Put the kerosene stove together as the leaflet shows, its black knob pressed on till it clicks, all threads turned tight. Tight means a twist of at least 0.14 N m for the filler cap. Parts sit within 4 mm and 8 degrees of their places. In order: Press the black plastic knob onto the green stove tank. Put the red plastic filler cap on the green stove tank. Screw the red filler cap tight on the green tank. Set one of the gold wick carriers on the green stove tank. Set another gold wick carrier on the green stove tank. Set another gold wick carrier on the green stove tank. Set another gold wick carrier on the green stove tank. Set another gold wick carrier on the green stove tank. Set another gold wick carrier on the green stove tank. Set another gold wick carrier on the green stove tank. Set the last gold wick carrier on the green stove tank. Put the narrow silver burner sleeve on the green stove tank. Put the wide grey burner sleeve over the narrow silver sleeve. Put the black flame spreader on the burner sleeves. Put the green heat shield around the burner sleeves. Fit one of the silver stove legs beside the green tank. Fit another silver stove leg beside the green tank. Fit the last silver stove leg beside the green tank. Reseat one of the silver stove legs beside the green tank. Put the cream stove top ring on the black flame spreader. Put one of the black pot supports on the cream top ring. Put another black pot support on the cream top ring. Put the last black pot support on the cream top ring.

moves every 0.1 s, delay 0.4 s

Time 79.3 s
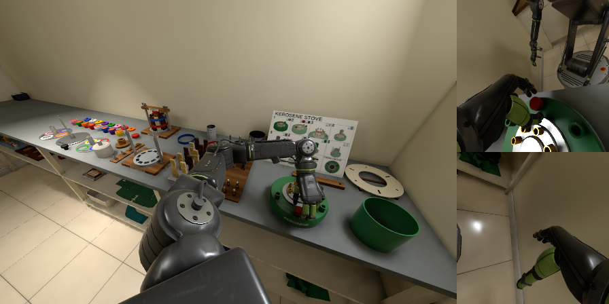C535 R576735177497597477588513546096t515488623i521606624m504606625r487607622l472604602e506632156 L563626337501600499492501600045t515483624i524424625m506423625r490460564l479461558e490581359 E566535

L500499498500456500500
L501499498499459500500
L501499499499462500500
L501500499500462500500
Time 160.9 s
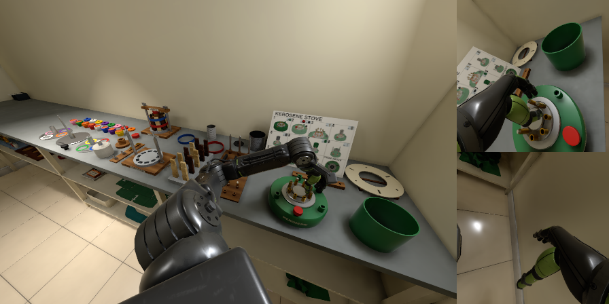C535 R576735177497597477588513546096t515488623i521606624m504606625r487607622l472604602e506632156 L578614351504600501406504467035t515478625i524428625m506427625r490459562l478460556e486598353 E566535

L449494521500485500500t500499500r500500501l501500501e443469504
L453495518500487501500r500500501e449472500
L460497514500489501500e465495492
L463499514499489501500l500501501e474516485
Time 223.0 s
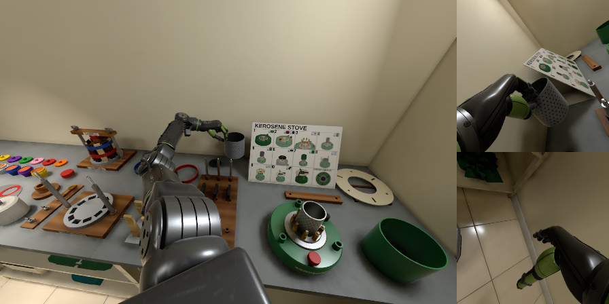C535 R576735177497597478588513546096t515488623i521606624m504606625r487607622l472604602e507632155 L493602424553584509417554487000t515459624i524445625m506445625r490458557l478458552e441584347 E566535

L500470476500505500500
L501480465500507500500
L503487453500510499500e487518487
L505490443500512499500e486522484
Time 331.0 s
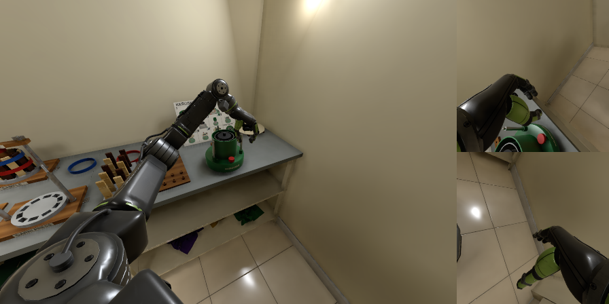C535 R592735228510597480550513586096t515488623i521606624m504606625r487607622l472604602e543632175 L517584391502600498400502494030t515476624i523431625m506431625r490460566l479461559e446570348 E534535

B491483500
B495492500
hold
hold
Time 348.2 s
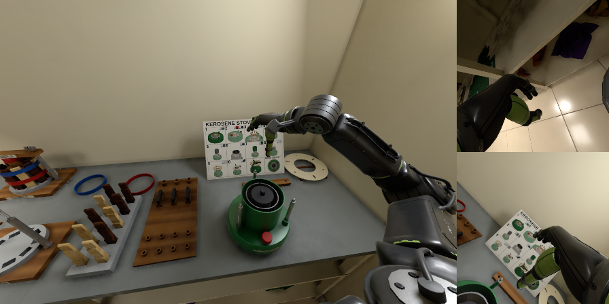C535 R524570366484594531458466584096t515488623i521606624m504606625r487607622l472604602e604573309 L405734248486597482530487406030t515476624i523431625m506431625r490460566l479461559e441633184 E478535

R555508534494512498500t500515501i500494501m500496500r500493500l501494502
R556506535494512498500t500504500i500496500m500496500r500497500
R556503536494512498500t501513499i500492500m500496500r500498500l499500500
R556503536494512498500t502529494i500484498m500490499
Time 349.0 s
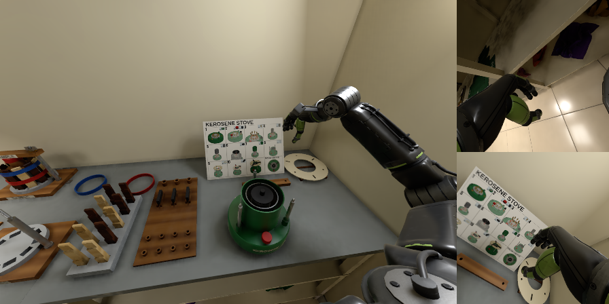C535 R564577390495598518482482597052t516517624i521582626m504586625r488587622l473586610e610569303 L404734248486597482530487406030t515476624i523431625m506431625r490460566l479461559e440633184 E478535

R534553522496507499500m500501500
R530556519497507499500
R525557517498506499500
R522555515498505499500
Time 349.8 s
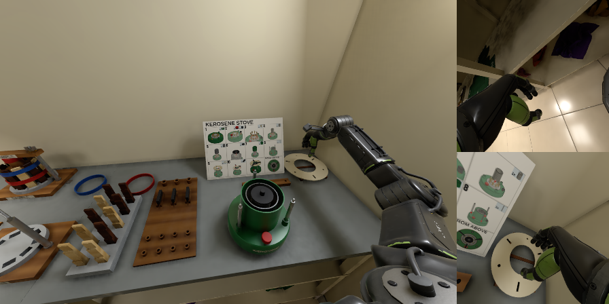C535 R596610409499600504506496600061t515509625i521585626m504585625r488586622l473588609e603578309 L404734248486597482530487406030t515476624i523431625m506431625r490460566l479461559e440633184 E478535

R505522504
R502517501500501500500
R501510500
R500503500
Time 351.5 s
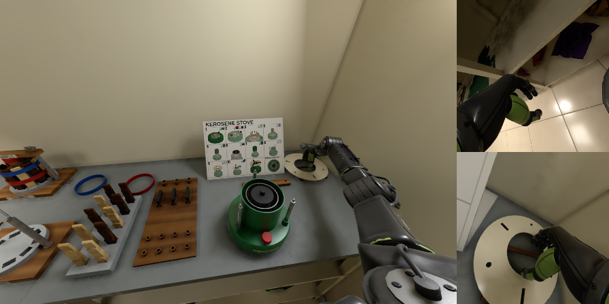C535 R606638416500600500513500599061t515509625i521585626m504585625r488586622l473588609e590584317 L404734248486597482530487406030t515476624i523431625m506431625r490460566l479461559e440633184 E478535

hold
R496501503
R493504506499499500500
R492507505
R495509503500499500500
R497511501
R499509499
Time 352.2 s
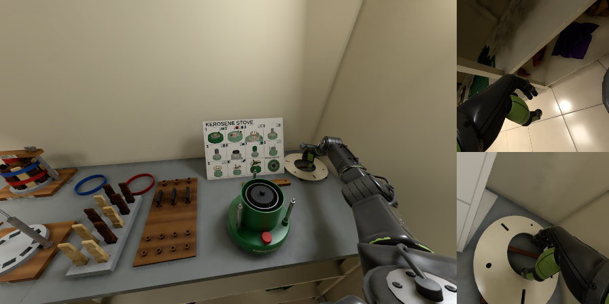C535 R605639417499600500512501599061t515509625i521585626m504585625r488586622l473588609e589584318 L404734248486597482530487406030t515476624i523431625m506431625r490460566l479461559e440633184 E478535

R499505498
R500501498
hold
hold
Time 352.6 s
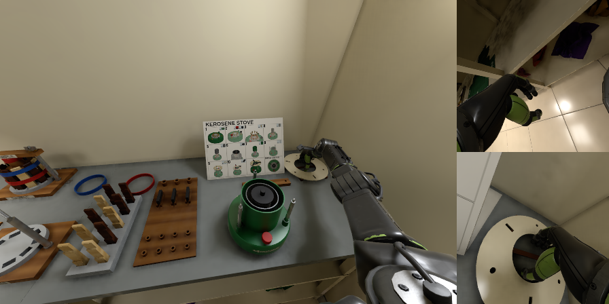C535 R604643418499600499511501599061t515509625i521585626m504585625r488586622l473588609e583583322 L404734248486597482530487406030t515476624i523431625m506431625r490460566l479461559e441633184 E478535

Rt500493500i500506500m500506500r500506500l500505499
Rt500482499i500517500m500518500r500514500l499514494
Rt500480498i500517499m500520500r500517500l500514494
Rt500482497i500512498
Rt501480495m500515498r500507499l500506497
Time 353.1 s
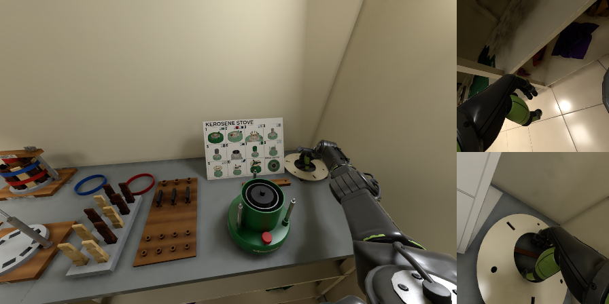C535 R604644418499600499511501599061t515509625i521585626m504585625r488586622l473588609e583583323 L404734248486597482530487406030t515476624i523431625m506431625r490460566l479461559e440633184 E478535

Rt501477493m500515497r499510498
Rt502475492i500505498m500516497r499511498
Rt502472491i500506498m500517497r499513497
Rt503470489i500507497m500518496r499514497
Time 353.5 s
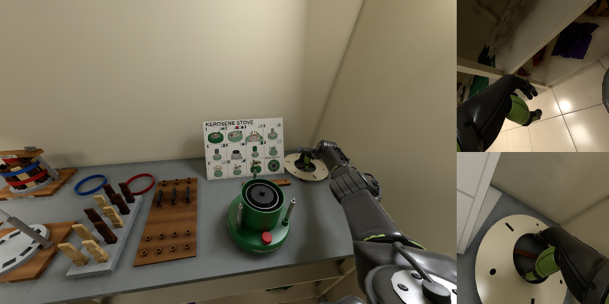C535 R604644418499600500511500599083t514502626i521602626m504597627r488599623l472602603e583583323 L404734248486597482530487406030t515476624i523431625m506431625r490460566l479461559e440633184 E478535

Rt504468489i500508497m500520496r498515496
Rt505467488i500508497m500521495r498516495
Rt505465487i500509497m499522495r498517494
Rt506464486m499523494r498517494
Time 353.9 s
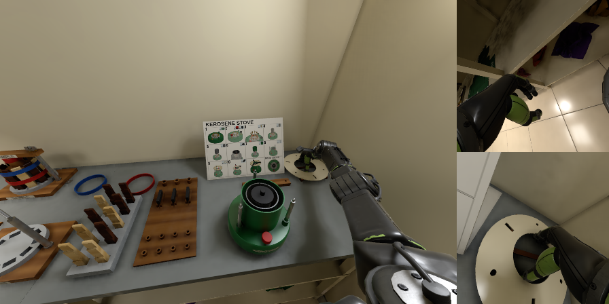C535 R604644418500600500512500599083t513502626i521602626m504598627r488600623l472604602e583583323 L404734248486597482530487406030t515476624i523431625m506431625r490460566l479461559e441633184 E478535

R499499499499500500500t505461484i499509496m499523493r497518494
Rt506459483m499524493r497518493
Rt506457481i500509497r497519493
Rt506454479m499524492r497519492
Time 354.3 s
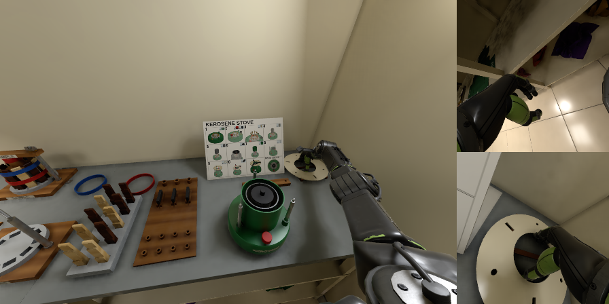C535 R604644418500600500511500599084t513503626i521603625m504600627r489602623l472604602e583584323 L404734248486597482530487406030t515476624i523431625m506431625r490460566l479461559e441633184 E478535

R499498498m499524492r496519492
Rt507454479
Ri501507497m499525491r496520492
Rt508454479m499525491r495520491
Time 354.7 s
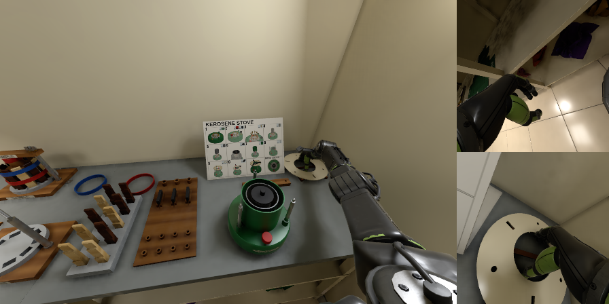C535 R604644418500600499511501599086t513504627i520606624m504603626r489604623l472604602e582583323 L404734248486597482530487406030t515476624i523431625m506431625r490460566l479461559e441633184 E478535

Rt509453479m498526491r495521491
hold
Rt510453479i501505498m498527490r495522490
Rt510453479i501503499
Rt511453479i501502499m498528490r494523490
Rt512452479i501500500r494523490
Ri501498501m498529490
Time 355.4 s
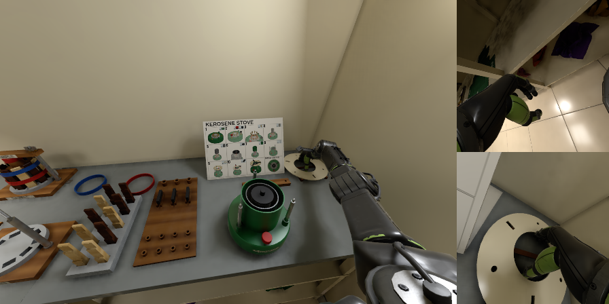C535 R604644418500600499511501599085t513505627i520606623m504603626r489604623l472604602e583583323 L404734248486597482530487406030t515476624i523431625m506431625r490460566l479461559e440633184 E478535

Rt512452478i501496501m499529489r494524489
Ri501495502r494524489
Rt511451478i500500501r493525489
Rt512452478i499503499m499529488r493525488
R499496499i499503499r493526488
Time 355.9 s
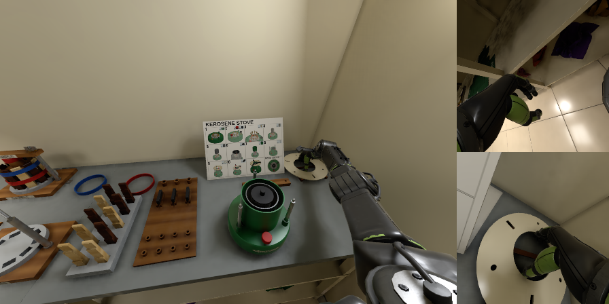C535 R604644418500600499511501599084t515506627i521606624m504604626r488604622l472604602e583583323 L404734248486597482530487406030t515476624i523431625m506431625r490460566l479461559e440633184 E478535

R500488499
R501479499t512452478i500501500
R501473497t512451478m500529488r493527487
R500469494501500501500
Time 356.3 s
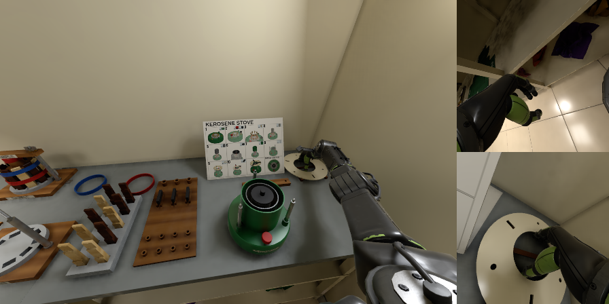C535 R604644418500600499511501599084t516506627i521604625m504605626r488604622l472604602e583583323 L404734248486597482530487406030t515476624i523431625m506431625r490460566l479461559e440633184 E478535

R501464488m500528489e528494483
R501460483501500502500r493528486
R501459481t511451478
R500458481501500502500m500527490
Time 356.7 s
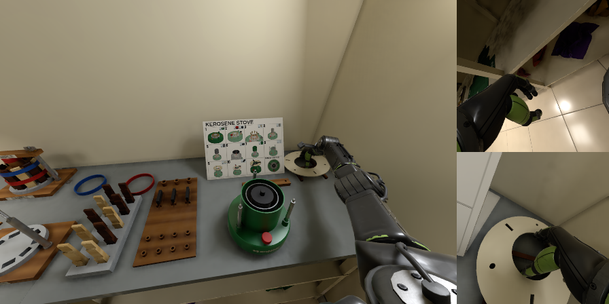C535 R604638418500600499511501599085t516506627i521606624m504607625r488604622l472604602e586582321 L404734248486597482530487406030t515476624i523431625m506431625r490460566l479461559e440633183 E478535

R499457482r492529486
R498456482500500502500t511451478r492529485
R497454482501500502500r492529485
R496453482501500502500m500526490
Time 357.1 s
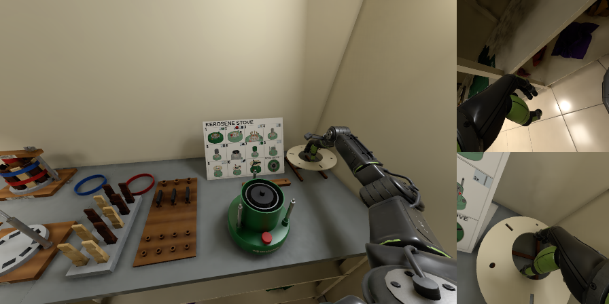C535 R605623412498600500512500599085t517507627i521606624m504607625r488605622l472604602e598580312 L404734248486597482530487406030t515476624i523431625m506431625r490460566l479461559e440633184 E478535

R494453481500500502500r492529484
R492452482500500502500t510450478r492530484
R492452483501500502500t509450478m500525491
R492456484t508450478
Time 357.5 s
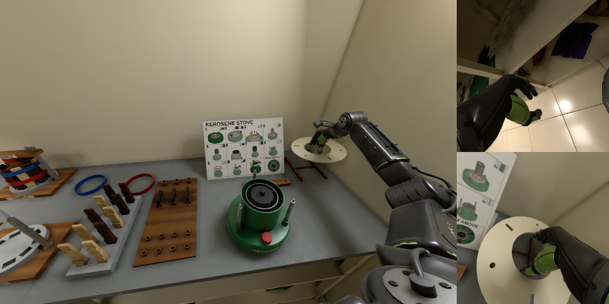C535 R604604404496600501512500599084t517507627i521606624m504607625r488605622l472604602e606574306 L404734248486597482530487406030t515476624i523431625m506431625r490460566l479461559e440633184 E478535

R493463486500501501500m501525491
R495472490500501501500t508450478r492530484
R497485495t508450478r492530484
Rm501524492
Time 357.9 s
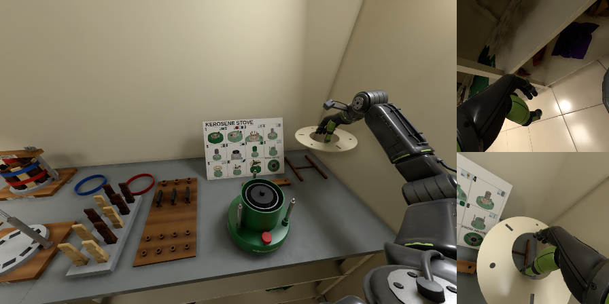C535 R602585397493600502512499599084t516507627i521606624m504607625r488605622l472604602e609568304 L404734248486597482530487406030t515476624i523431625m506431625r490460566l479461559e440633184 E478535

Rt508450478
Rm501523492r492530484
Rt508450478
Rm501522492
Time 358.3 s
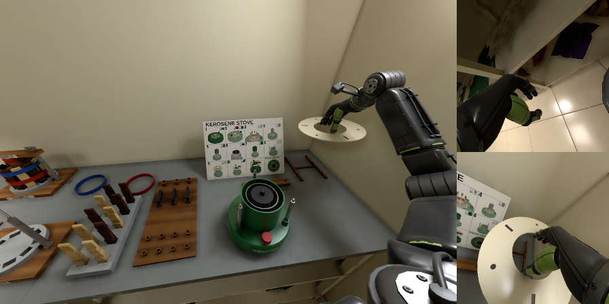C535 R600573393492600502513499599085t515507627i521606624m504608625r488606622l472604602e609566305 L404734248486597482530487406030t515476624i523431625m506431625r490460566l479461559e440633184 E478535

hold
hold
Rm501521492r491530483
hold
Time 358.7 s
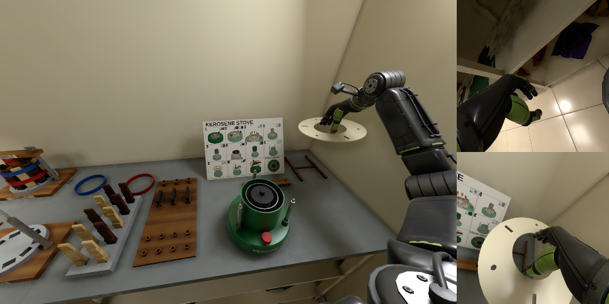C535 R600573393492600502513499599085t513507627i521606624m504608626r488606622l472604602e609566305 L404734248486597482530487406030t515476624i523431625m506431625r490460566l479461559e440633184 E478535

Rm501520492 B499504498
B498513494
B496524488
Rm502520493 B494535482
B493545478
Ri500501500 B492553474
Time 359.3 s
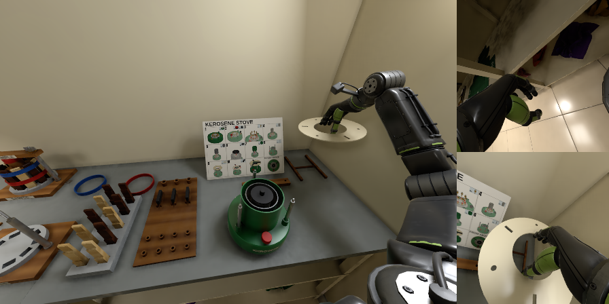C536 R599574393492600502513499599085t513507627i521605624m504608625r488606622l472604602e608566305 L404734247485597482531487406030t515476624i523431625m506431625r490460566l479461559e440633183 E478535

B491558471
Rm502519494 B491563469
B491564468
B491564468
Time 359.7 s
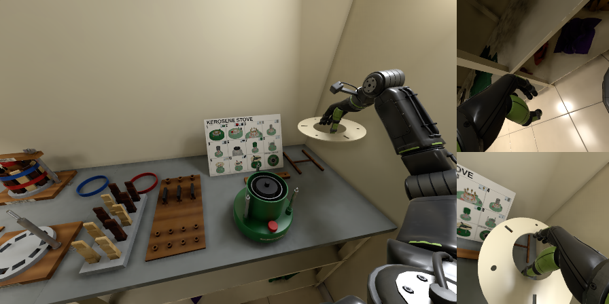C535 R599573393492600502513499599085t512507627i521605624m504607625r488606622l472604602e610566307 L403734248486597482530487406030t515476624i523431625m506431625r490460566l479461559e441633184 E478535

B491560470
Rm502519494 B492557472
B493551475
Rt509451478m502518494 B494542479
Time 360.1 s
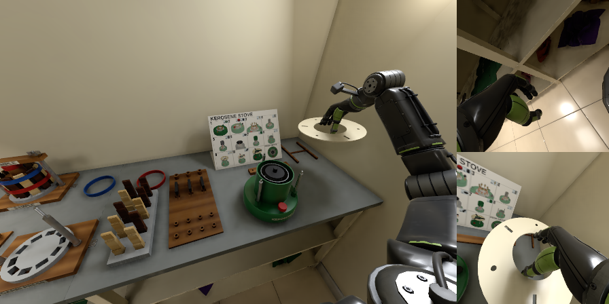C535 R599573393492600502513499599085t512506627i521605625m504607625r488605622l472604602e611566308 L404734248486597482530487406030t515476624i523431625m506431625r490460566l479461559e443633185 E478535

B495531484
B496521489
B498509495
hold
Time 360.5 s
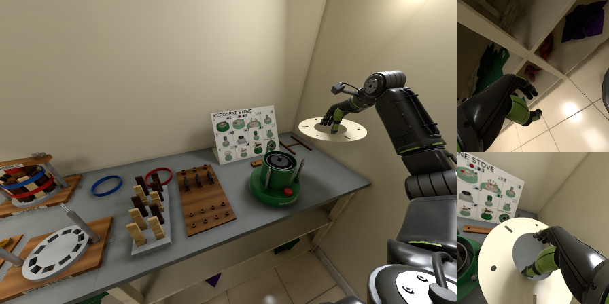C535 R600573393492600502513499599085t512506627i521605625m504607625r488605622l472604602e609566305 L405734249486597483530488406030t515476624i523431625m506431625r490460566l479461559e441633185 E478535

hold
Rm502518495
Ri500502499
Ri500503499
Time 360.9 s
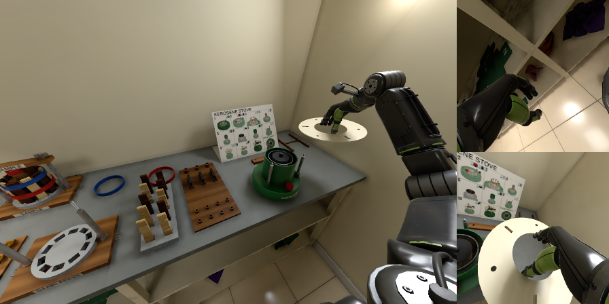C535 R600573393492600502513499599085t512506627i521604625m504607625r488605622l472604602e610566305 L405735249486597483530487406030t515476624i523431625m506431625r490460566l479461559e442633185 E478535

hold
Rt510452478i500502499m503518494
Rm503517494
Ri501502499
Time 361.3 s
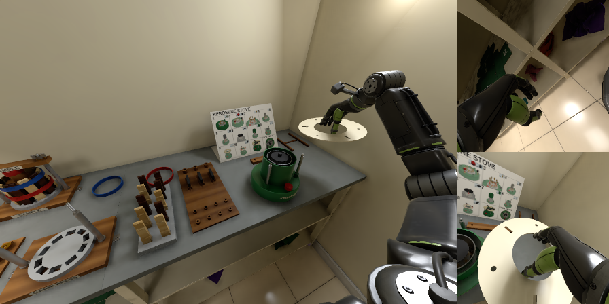C535 R600573393492600502513499599085t512506627i521604625m504607626r488605622l472604602e608566304 L404734248486597482531487406030t515476624i523431625m506431625r490460566l479461559e440633184 E478535

hold
Ri501503499
hold
R499498499
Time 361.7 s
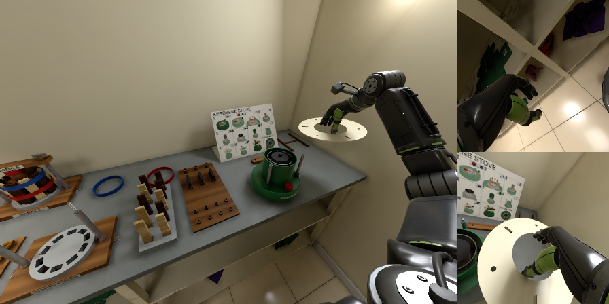C535 R600573393492600502513499599085t512505627i521605624m504606625r488605622l472604602e609566305 L404734248486597482530487406030t515476624i523431625m506431625r490460566l479461559e440633184 E478535

hold
Rt511453479
hold
Rm502518495
Ri501501499
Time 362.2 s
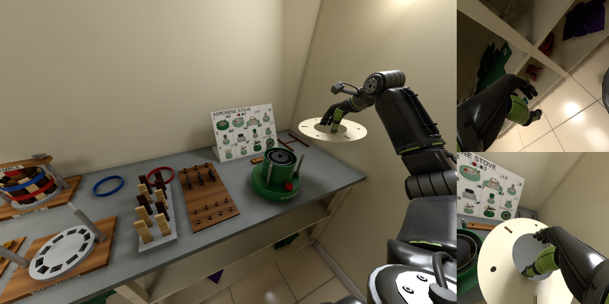C535 R600573393492600502513499599085t512505627i521605624m504606625r488605622l472604602e609566305 L404734248486597482530487406030t515476624i523431625m506431625r490460566l479461559e440633184 E478535

Ri501500500
Ri501499500r490531484
Ri500497501
Ri500498501
Ri499501500
Ri499503499
hold
Rm502517494r490531483
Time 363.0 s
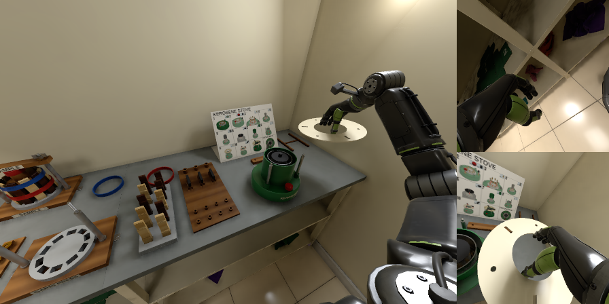C535 R600573393492600502513499599085t512505627i522604624m504606626r488605622l472604602e609566305 L404734248486597482530487406030t515476624i523431625m506431625r490460566l479461559e440633184 E478535

Ri500501500
hold
hold
Rt511453479m502517495
Ri501502499
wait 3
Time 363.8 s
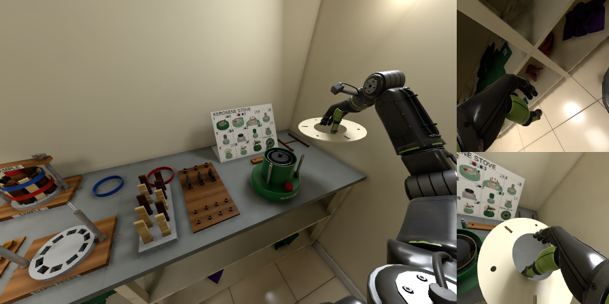C535 R600573393492600502513499599085t512505627i521605624m504606625r488605622l472604602e609566305 L404734248486597482530487406030t515476624i523431625m506431625r490460566l479461559e440633184 E478535

Ri501501500
Ri501499500
Ri501498500r489531483
Ri500498501
Ri500501500
R489497497500499500500i500502500
R475496495501498501500
R459494493501496502500
R446492491501495503500i499502499
R440492490501494503500i499503499r490532483
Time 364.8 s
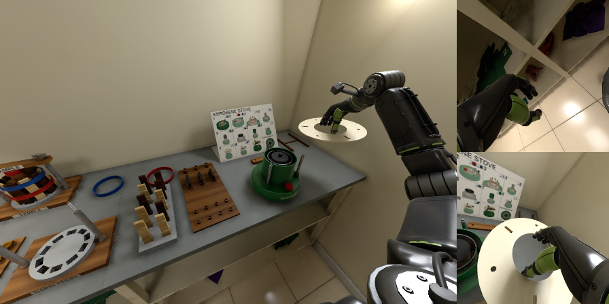C535 R600573393492600502513499599085t512505627i521604625m504606625r487604622l472604602e609566305 L404734248486597482530487406030t515476624i523431625m506431625r490460566l479461559e440633184 E478535

R439493490501494503500
R446493491502493504500i500503499
R457494493502493504500
R469497494501493505500m503518496
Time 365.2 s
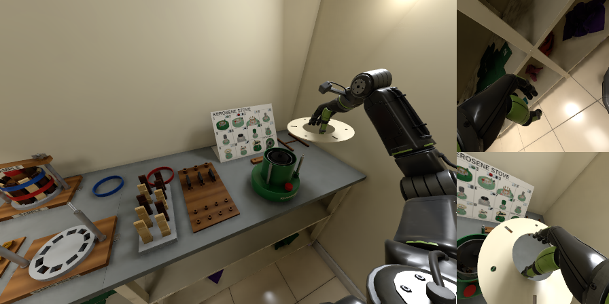C535 R587572391490599503509498600085t512505627i521604625m504606625r487604622l472604602e607567306 L404734248486597482530487406030t515476624i523431625m506431625r490460566l479461559e440633184 E478535

R481500495501493505500
R490509497501494503500t512453479i501504498
R494521498501496502500
R497529499500498501500i501505498m503517494
